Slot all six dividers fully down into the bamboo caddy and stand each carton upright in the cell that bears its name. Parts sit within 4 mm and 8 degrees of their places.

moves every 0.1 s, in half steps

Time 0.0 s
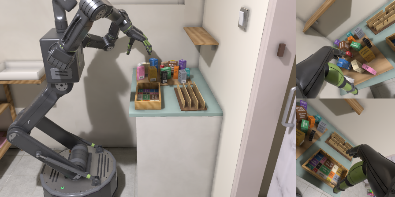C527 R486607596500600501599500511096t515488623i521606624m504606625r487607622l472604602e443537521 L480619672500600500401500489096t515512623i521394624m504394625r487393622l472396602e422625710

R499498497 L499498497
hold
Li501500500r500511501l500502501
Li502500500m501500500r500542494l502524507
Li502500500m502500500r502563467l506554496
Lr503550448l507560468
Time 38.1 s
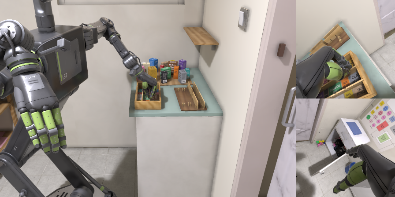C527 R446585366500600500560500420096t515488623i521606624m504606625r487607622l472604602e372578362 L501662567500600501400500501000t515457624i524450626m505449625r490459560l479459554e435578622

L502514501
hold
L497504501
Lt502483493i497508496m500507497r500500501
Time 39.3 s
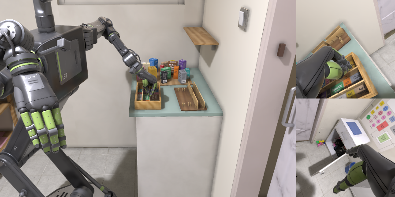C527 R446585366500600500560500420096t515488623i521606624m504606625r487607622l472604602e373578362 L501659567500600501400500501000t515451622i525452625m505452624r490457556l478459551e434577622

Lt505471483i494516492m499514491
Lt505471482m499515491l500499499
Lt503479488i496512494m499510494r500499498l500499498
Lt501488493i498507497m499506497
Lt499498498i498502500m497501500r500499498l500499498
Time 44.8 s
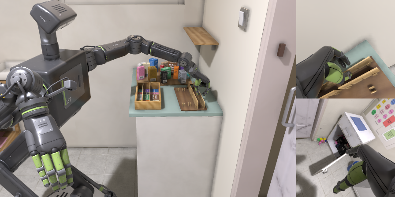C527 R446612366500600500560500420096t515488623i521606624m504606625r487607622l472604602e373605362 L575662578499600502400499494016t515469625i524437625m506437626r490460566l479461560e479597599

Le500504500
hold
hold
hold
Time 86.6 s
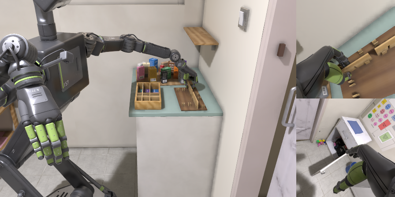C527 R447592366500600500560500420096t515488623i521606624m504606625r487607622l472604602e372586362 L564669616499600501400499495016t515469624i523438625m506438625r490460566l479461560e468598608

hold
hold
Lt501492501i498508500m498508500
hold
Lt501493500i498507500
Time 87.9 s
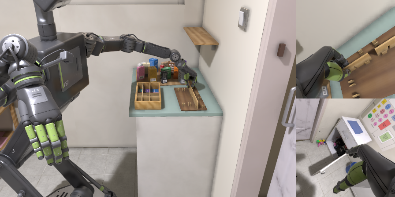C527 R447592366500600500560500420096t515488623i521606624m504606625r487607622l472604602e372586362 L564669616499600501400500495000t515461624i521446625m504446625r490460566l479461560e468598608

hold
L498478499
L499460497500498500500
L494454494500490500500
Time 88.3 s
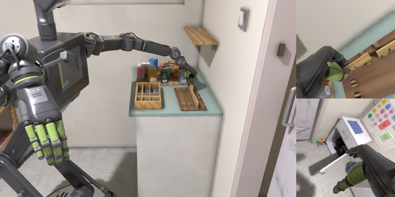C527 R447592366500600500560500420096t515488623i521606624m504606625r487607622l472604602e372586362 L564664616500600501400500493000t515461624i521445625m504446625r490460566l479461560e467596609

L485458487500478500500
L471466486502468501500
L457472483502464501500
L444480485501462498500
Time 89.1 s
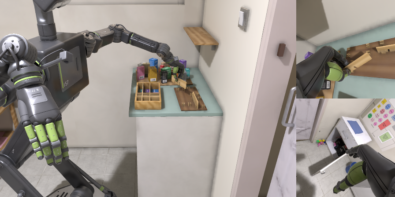C527 R446592366500600500560500420096t515488623i521606624m504606625r487607622l472604602e372586362 L544655611500600503415502447000t515461624i521445625m504446625r490460566l479461560e451586618

L429490487500460500500
L427490486502460501500
L427490486501460503500
L429490487501460503500
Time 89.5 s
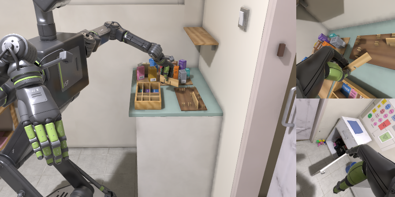C527 R446592366500600500560500420096t515488623i521606624m504606625r487607622l472604602e372586362 L526652608500600504437503422000t515461624i521445625m504446625r490460566l479461560e445582620

L429490487499460502500
L429490487499462502500
L428490488501462503500
L430492489501460503500
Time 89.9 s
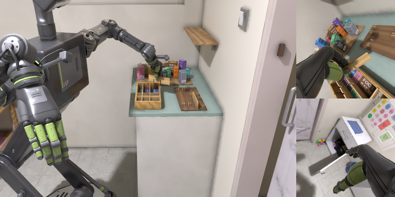C527 R446592366500600500560500420096t515488623i521606624m504606625r487607622l472604602e372586362 L511650606500600505462505408000t515461624i521445625m504446625r490460566l479461560e441580621

L434494490501460503500
L441498493501460503500
L450502498499462502500
L468508502499468504500
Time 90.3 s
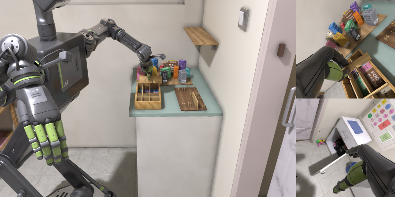C527 R446592366500600500560500420096t515488623i521606624m504606625r487607622l472604602e372586362 L499650605498600505489505401000t515461624i521445625m504446625r490460566l479461560e439579621

L484510505499478504500
L494506504499488502500
hold
hold
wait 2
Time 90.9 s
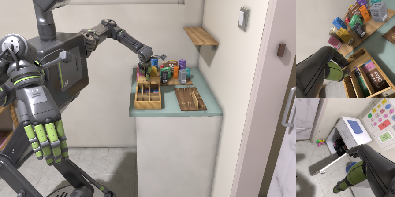C527 R446592366500600500560500420096t515488623i521606624m504606625r487607622l472604602e372586362 L498651606497600505497505400000t515461624i521445625m504446625r490460566l479461560e440580621

hold
L501500498
L503500499
hold
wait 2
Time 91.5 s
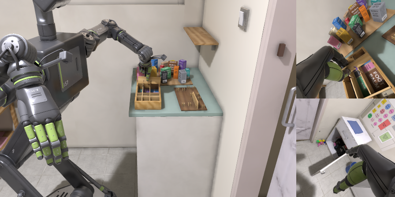C527 R446592366500600500560500420096t515488623i521606624m504606625r487607622l472604602e372586362 L498651605497600505497505400000t515461624i521445625m504446625r490460566l479461560e440580621

L493506496499500504500
L489512494496502505500
L493520496497502503500
L496524499
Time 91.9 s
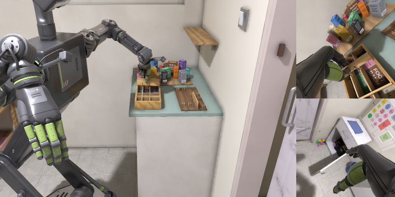C527 R446592366500600500560500420096t515488623i521606624m504606625r487607622l472604602e372586362 L496655605494600503496503400000t515461624i521445625m504446625r490460566l479461560e441580621

L500516500
hold
hold
hold
L499504497
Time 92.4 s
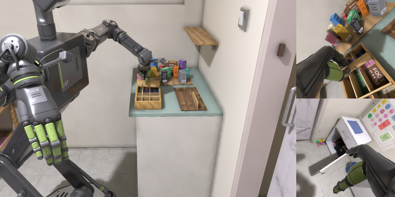C527 R446592366500600500560500420096t515488623i521606624m504606625r487607622l472604602e372586362 L496656605494600503496503400000t515461624i521445625m504446625r490460566l479461560e441580621

L501510498
L503512499
L504510501
L502512501498500499500
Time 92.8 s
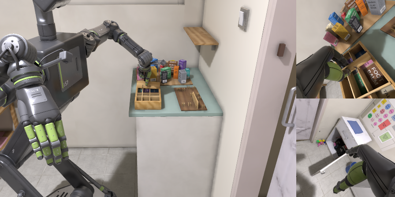C527 R446592366500600500560500420096t515488623i521606624m504606625r487607622l472604602e372586362 L497659604494600503496503400000t515461624i521445625m504446625r490460566l479461560e442581621

L498518499499500496500
L496526499500500494500
L496530499500500494500
L497530501500500494500
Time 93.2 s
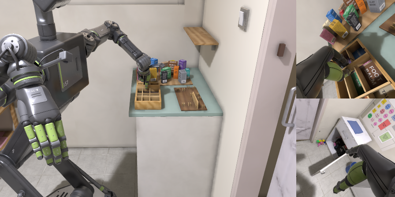C527 R446592366500600500560500420096t515488623i521606624m504606625r487607622l472604602e372586362 L496665604498600503496503400000t515461624i521445625m504446625r490460566l479461560e443582621

L498530499
L498522499
L500512500
L500504500
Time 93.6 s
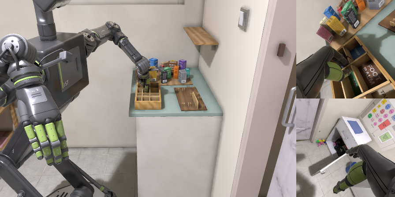C527 R446592366500600500560500420096t515488623i521606624m504606625r487607622l472604602e372586362 L496669604499600503496503400000t515461624i521445625m504446625r490460566l479461560e444583620

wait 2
Lt499500500i501500500m500500501
Lt499500500i500501500m500501500
Lt500502500i499498500m500498500
L500496500t500504500i499496500m499496499
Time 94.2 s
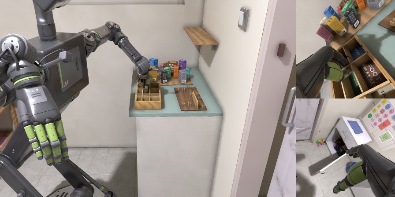C527 R446592366500600500560500420096t515488623i521606624m504606625r487607622l472604602e372586362 L496669604499600503496503400003t514463624i520444626m504444625r490460566l479461560e444583620

L500478500501504498500t500506500i500493500m500493500
L505458497501512498500i502494500m501495500
L518448491500522500500t501503500i503497500m502497500
L532450486499530502500m502499500
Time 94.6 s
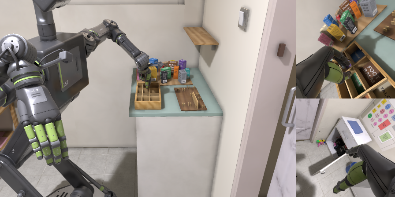C527 R446592366500600500560500420096t515488623i521606624m504606625r487607622l472604602e372586362 L498660603500600503484503401015t515468624i523438626m505439625r490460566l479461560e441580621

L549468480499534502500
L560488478500536500500m501499500
L565498475498538499500
L563498477500538500500
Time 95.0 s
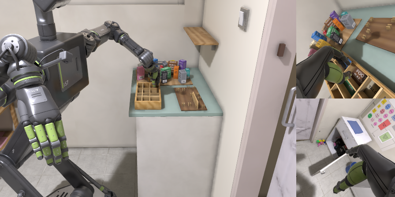C527 R446592366500600500560500420096t515488623i521606624m504606625r487607622l472604602e372586362 L511658598500600502458502409015t515468624i523438626m506438625r490460566l479461560e444582620

L563496477500536500500
L563496477500536500500
L561498474498536499500
L561498474498536499500
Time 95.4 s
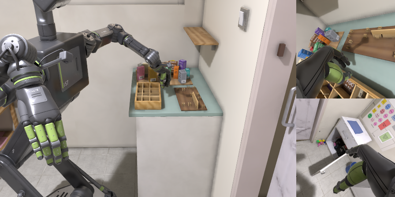C527 R446592366500600500560500420096t515488623i521606624m504606625r487607622l472604602e372586362 L524658593500600501435501424015t515468624i523438626m506438625r490460566l479461560e449586619

L563498477500536500500
L563496477500538500500e526510492
L563496477501538498500e527508488
L563496477501536498500e527508488
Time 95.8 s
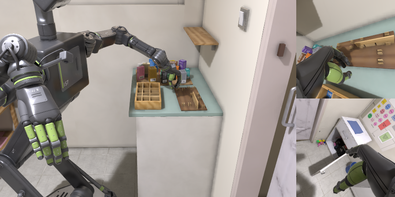C527 R446592366500600500560500420096t515488623i521606624m504606625r487607622l472604602e372586362 L538657588500600502417501445015t515468624i523438626m506438625r490460566l479461560e455588616

L561498474500536500500
L561498474498536499500
L563500477498536499500
L564500479500536500500
